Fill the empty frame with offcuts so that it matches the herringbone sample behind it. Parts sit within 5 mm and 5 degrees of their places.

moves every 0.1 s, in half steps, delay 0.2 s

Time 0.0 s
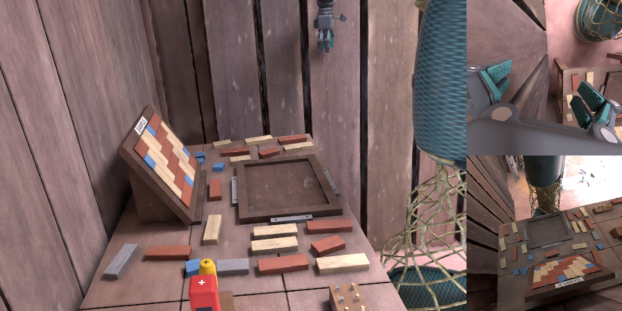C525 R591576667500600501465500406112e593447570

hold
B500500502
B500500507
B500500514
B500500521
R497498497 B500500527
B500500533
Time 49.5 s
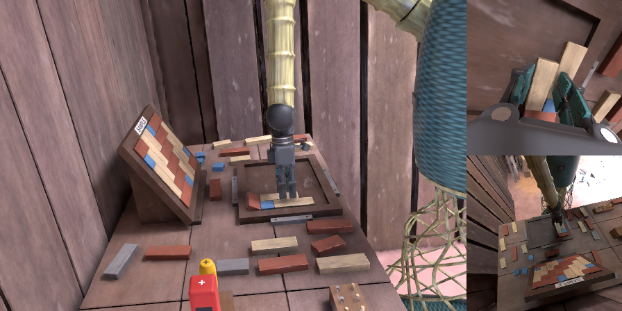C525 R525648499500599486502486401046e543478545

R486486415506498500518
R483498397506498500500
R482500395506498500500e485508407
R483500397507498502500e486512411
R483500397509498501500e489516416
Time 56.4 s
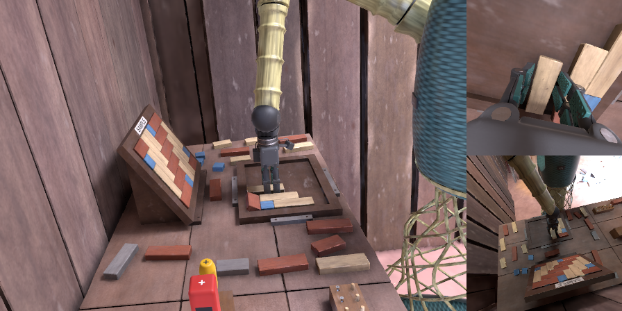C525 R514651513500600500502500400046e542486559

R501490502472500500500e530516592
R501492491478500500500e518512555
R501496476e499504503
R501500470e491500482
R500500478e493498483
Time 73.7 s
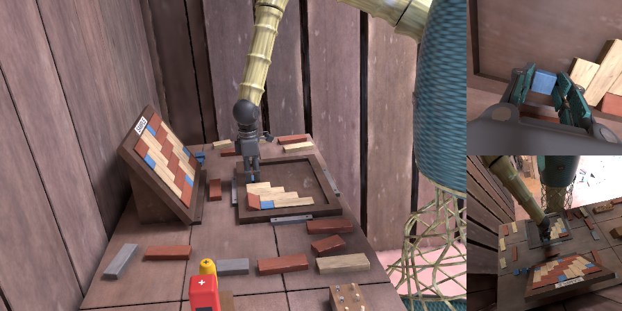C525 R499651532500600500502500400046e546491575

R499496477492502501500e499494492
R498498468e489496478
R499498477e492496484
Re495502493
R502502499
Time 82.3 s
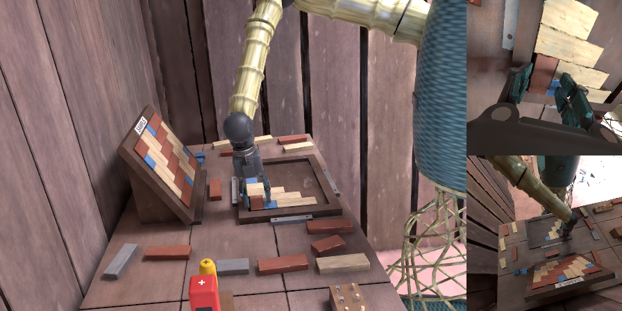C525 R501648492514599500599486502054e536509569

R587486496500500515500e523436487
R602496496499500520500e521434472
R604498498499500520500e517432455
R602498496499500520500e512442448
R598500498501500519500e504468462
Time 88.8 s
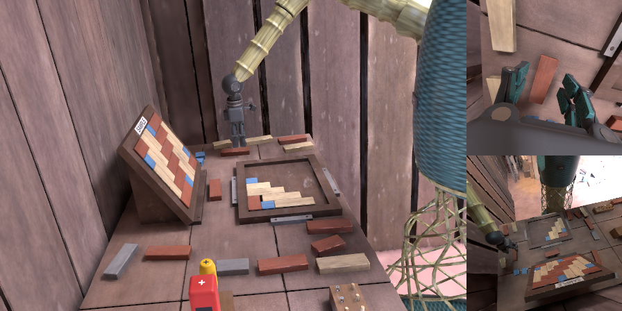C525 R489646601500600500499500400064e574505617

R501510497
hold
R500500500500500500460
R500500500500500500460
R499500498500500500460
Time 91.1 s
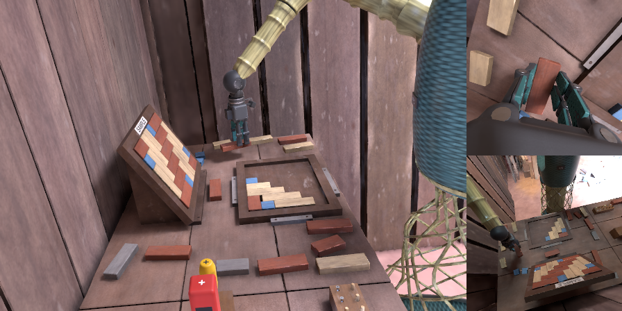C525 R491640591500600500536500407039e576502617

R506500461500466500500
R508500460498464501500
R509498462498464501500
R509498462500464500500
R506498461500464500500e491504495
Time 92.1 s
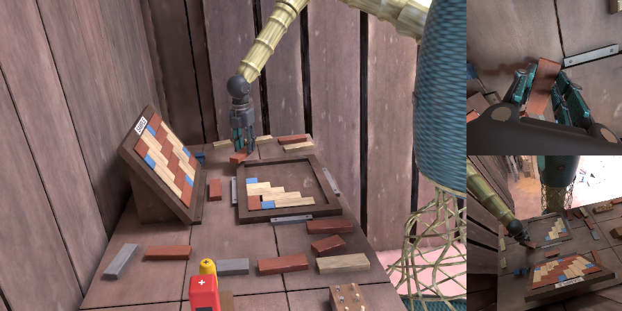C525 R495640571500600500587501451039e573502615

R507500463500466500500e491504493
R507500463500464500500e492508497
R509500462500464500500
R507504463498470501500
R506508467498476501500
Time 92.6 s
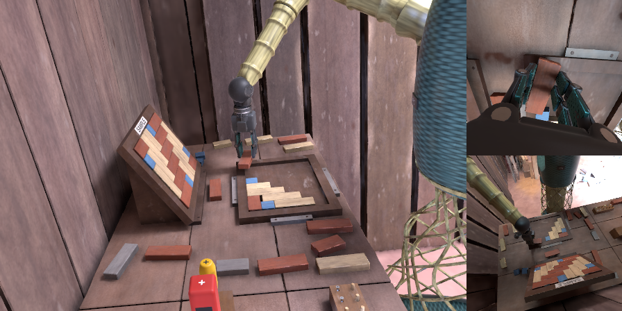C525 R497640560500600500599500483039e570503613

R505508479
R502506493500496500500
hold
hold
hold
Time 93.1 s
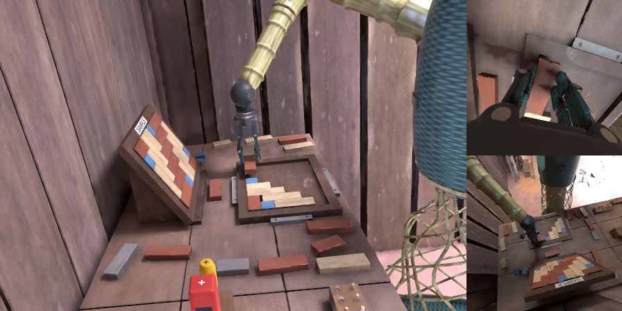C525 R498642554500600500600500502039e567504611

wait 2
R504506499
R506510498
R503510497
R501508497
R500506500
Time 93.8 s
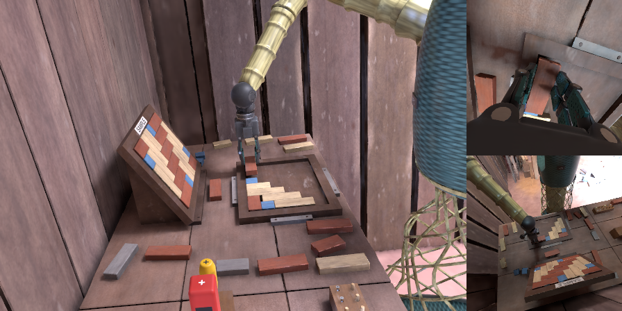C525 R498643554500600500600500502039e567504610

R500502500
hold
hold
R496500500
R494502500
R496506501
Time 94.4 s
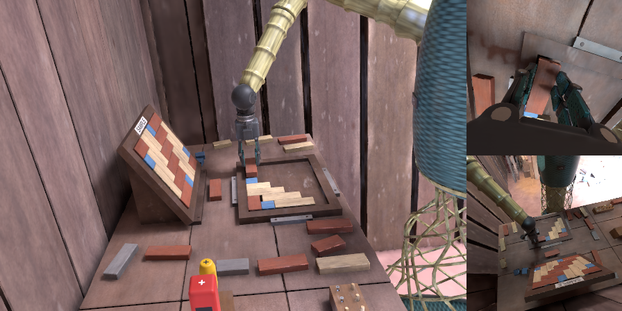C525 R498645553500600500600500502039e566505610

R498510501e496510500
R498514501e493512498
R497516499e490512495
R493514498e490512495
R491512499e492510497
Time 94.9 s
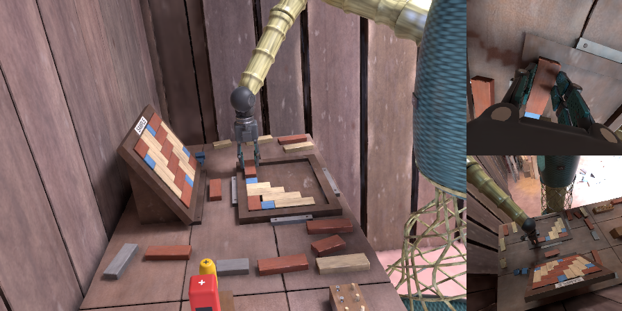C525 R497647554500600500600500502039e565507610

R491508499e494506496
R491504499501502504510e493504494
R491502499501502504507
R492502501501502502500
R497500499
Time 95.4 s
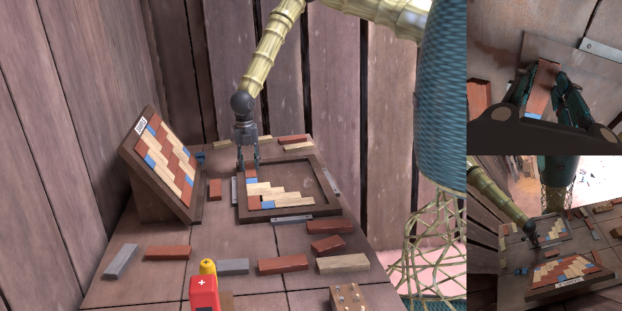C525 R497650554500600500600500502041e563509609

hold
hold
R497486499
R492472497500500500506
R473462481
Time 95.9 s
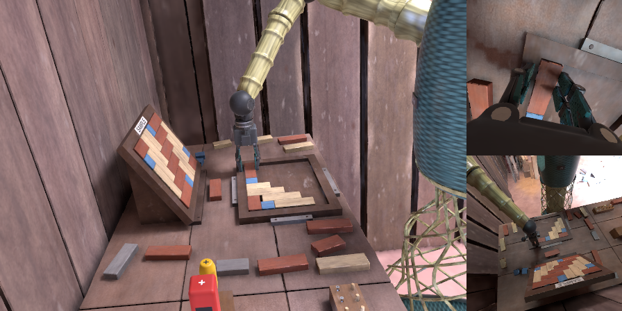C525 R496650554500600500600500502047e563509609

R449462462501498502511e480492476
R429476451
R418494440500498500506
R415502437500496500500
R418502438500496500500e446530444
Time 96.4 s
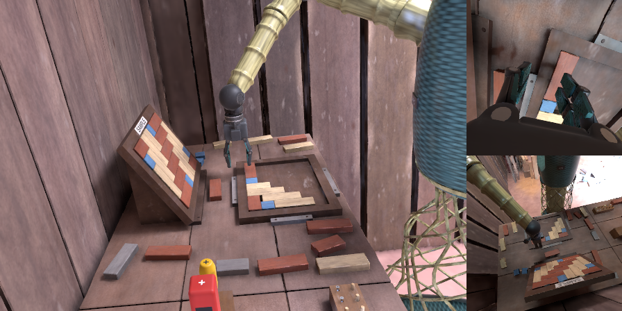C525 R486642547499600500600501503058e558507604

R433506449
R451512463499498503500
R476512482
R493508494
R500502500500500500500
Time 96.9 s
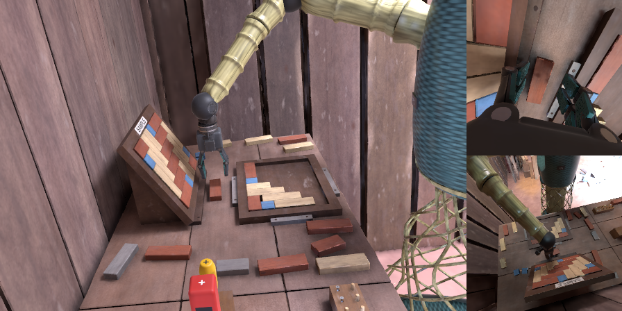C525 R466644532500600500600500506064e545514589

hold
hold
R504520500501500502488
R507540502
R504540500
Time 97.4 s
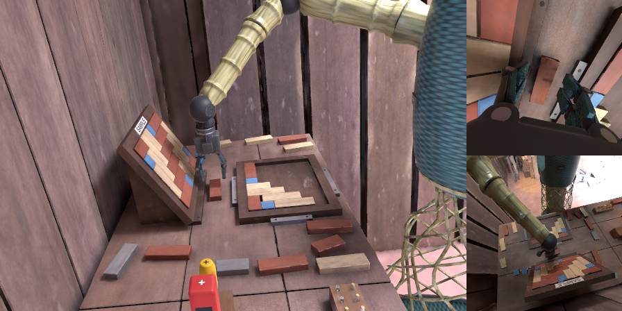C525 R465645531500600500600500506064e543515588

R501526502e494522502
R501512502e500512504
hold
hold
R499500496500500500460
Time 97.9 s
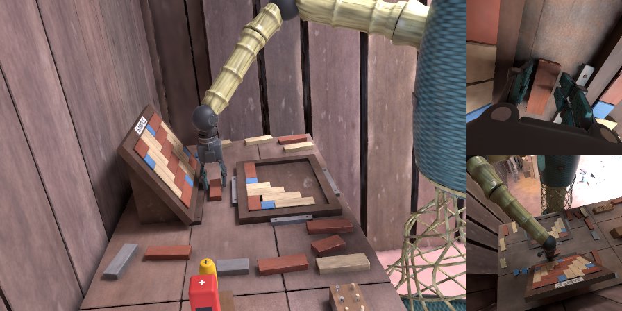C525 R466653532500600500600500506052e542520588

R501500497500500500460
R501500497500500500460
R500500500500500500461
hold
hold
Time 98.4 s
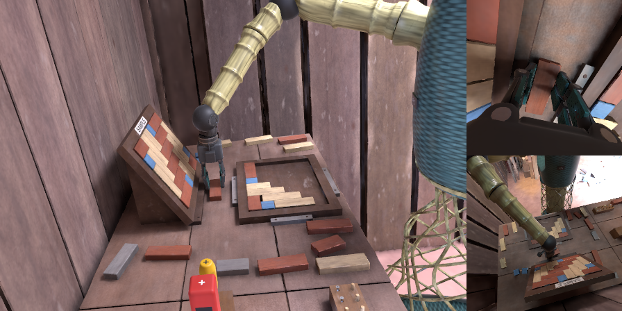C525 R466653532500600500600500506039e542520587

R500490500
R500476500
R504454500
R517440504e523464519
R547450511499502498500
R575470522
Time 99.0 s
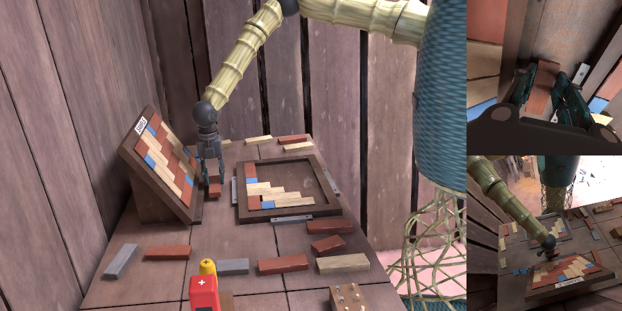C525 R466648532499600500600501506039e543516588

R588488526500502500500e547462542
R592494526e547470544
R594500525499502498500e547474542
R592498526e544476536
R590500527499502498500e546474536
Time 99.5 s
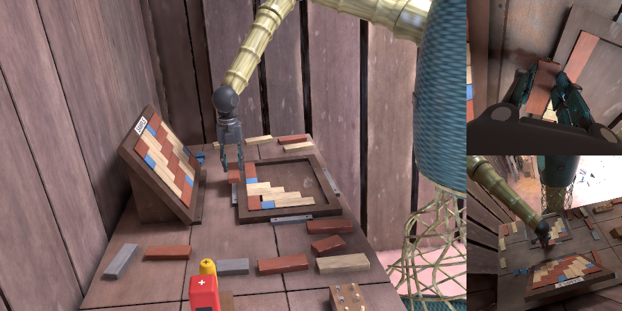C525 R486640537499600500600501504039e555505599

R585502525501504497500e544478534
R567506519e532490526
R546510512
R522510506
R505506502
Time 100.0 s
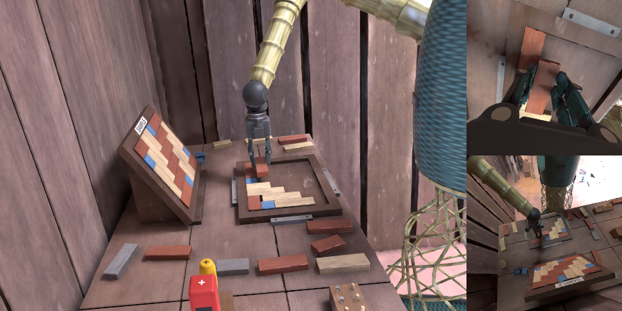C525 R509641544499600500600501502039e567499608

hold
hold
hold
R501512497
R503524497
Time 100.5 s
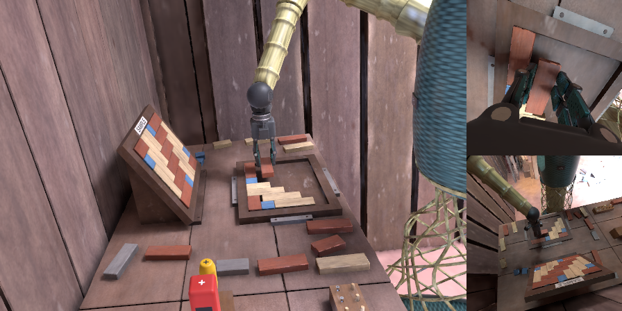C525 R512642545500600500600500502039e568499608

R502530495
R500528496
R500522496
R500516496
R501510497e497510503
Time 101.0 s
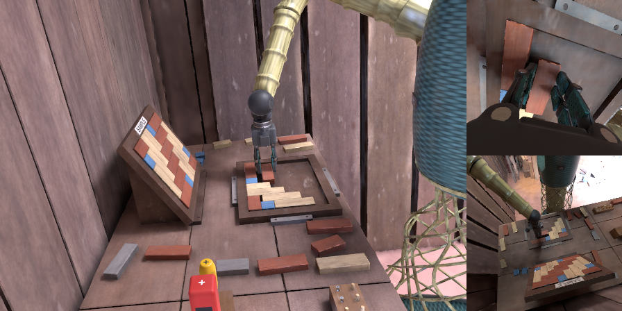C525 R512649544500600500600500502039e564502607

R500504500501500502510
R500504500500500500507
hold
hold
R502496499500500504500
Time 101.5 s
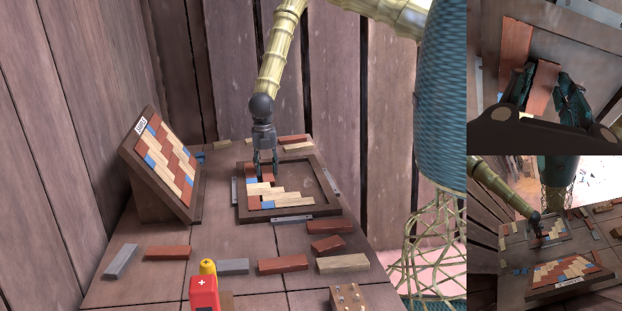C525 R512651544500600500600500502046e563504606

R504492499500502517500
R502490499500502528500e518480508
R490492497499500520500e512492508
R478498498498498507500e497500497
R471500498e490502491
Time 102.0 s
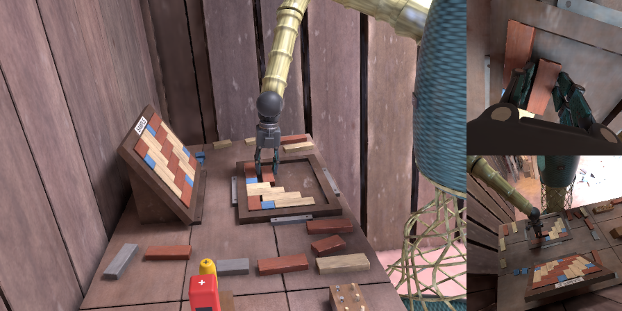C525 R512650544487599500599513501046e565501607

R478500498500500500500
hold
hold
hold
hold
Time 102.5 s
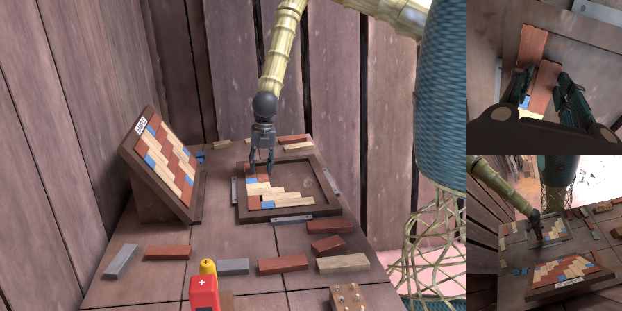C525 R507650544485599500599515502046e563501606

R502492499
R504484499500500500506
R501470491500498500500
R490462476502496499509
R476472445504484499500e475484463
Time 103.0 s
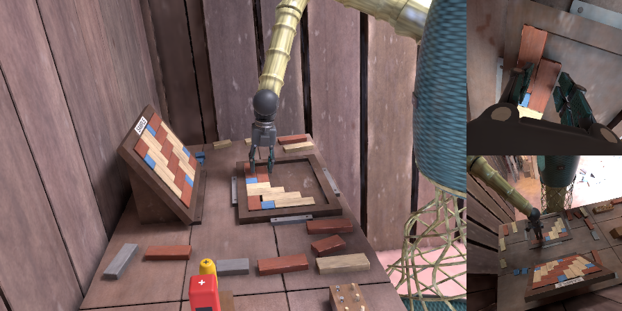C525 R508647543485599500599515502052e564500606

R465488417504474499506e449500443
R460496404505470496500e438506430
R459498400505466496500e438510425
R459500400503464497500e444514428
R459500400503464497500e446518429
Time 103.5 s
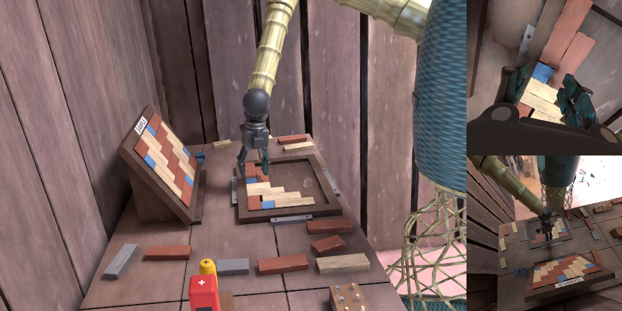C525 R499642524488599500597512523065e555497594

R456500399503466497500e449522430
R458500398501466497500e452526433
R459500400502464499500e457528433
R457500401502464499500e458532433
R451500403503466497500e460536432
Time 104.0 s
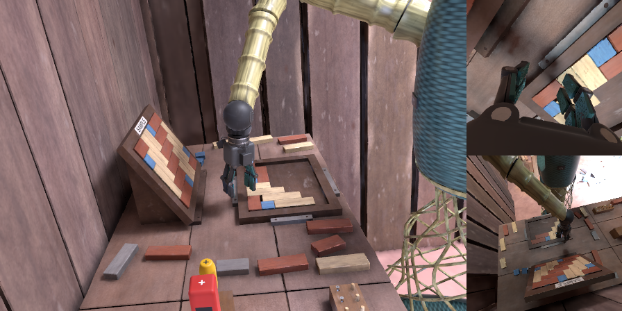C525 R488642496491600500584507554065e540503574

R446500407501466497500e463540433
R440500412501466497500e465548439
R429498418501466497500e468552440
R421500426501464497500e471554438
R415502432499464498500e474558439
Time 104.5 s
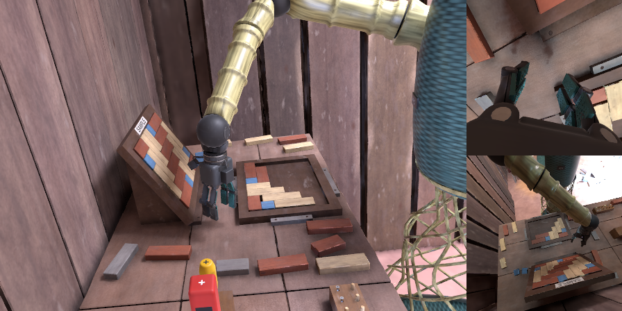C525 R472642471495600500561503579065e529514555

R408502442499466498500e476564439
R405500449500466500500e478564433
R406502451500466500500e482564427
R409502454500466500500e484568420
R425508463500470500500
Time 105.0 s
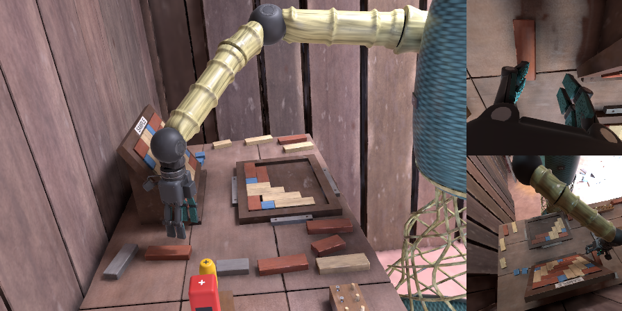C525 R448642454499600500532501595065e522531537

R447512474500476500500
R471510488501486502500
R488508498
hold
R499500503501500502500
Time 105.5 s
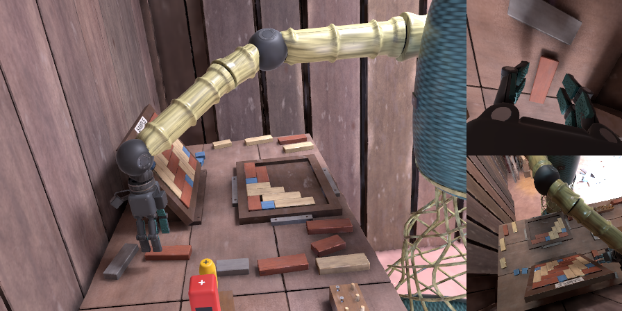C525 R433644446501600500510500599065e519546520

R501500502
hold
hold
hold
hold
hold
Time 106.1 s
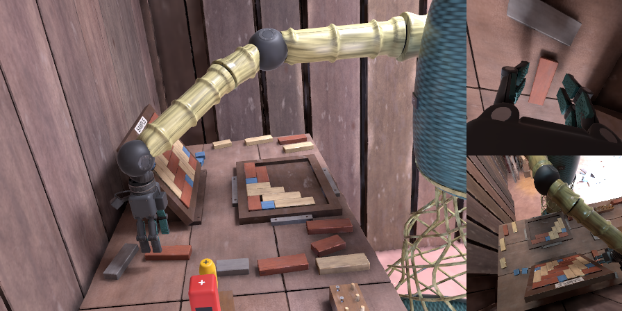C525 R433645447500600500510500599065e519546520

R501498502
hold
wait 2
R502522499500500500487
R503540501
R503540501
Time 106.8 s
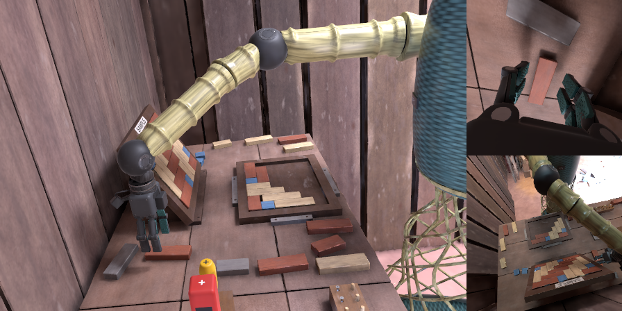C525 R433645447500600500510500599065e519546520

R498524501
R500512500
hold
hold
R500500500500500500460
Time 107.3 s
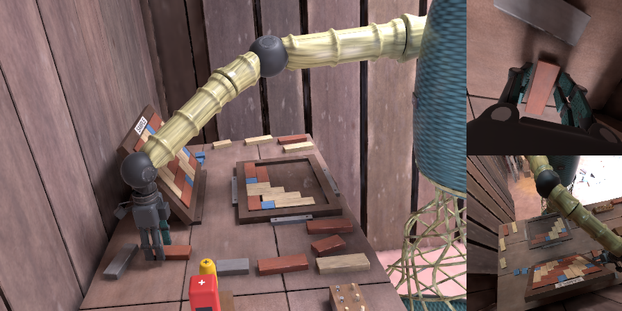C525 R433653447500600500510500599052e519550519

R502498499500500500460
R502498499500500500460
R501500502500500500490
R500500500500500500490
R500500500500500500490
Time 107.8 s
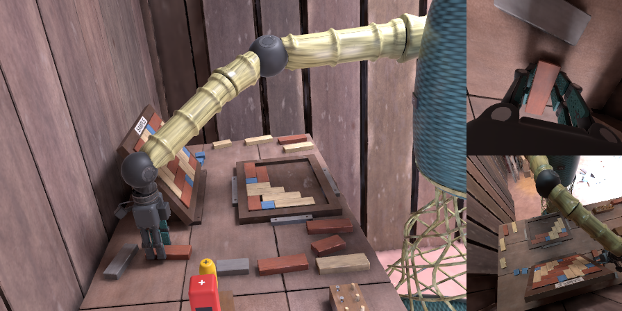C525 R434653447500600500510500599039e519550519

hold
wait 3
R500486500
R503470501500502500500e501482513
R513448506500504500500e499464526
R527436513500508500500e503440542
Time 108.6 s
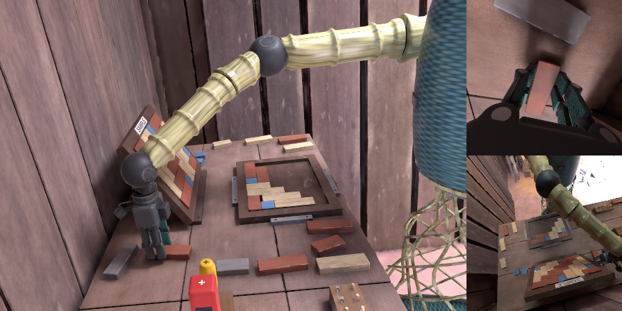C525 R433652447500600500510500599039e519550519

R555450526500520500500e508428564
R584478540499530498500e510434580
R594492549499532498500e515436582
R593496556499534498500e518444579
R589500562501536497500
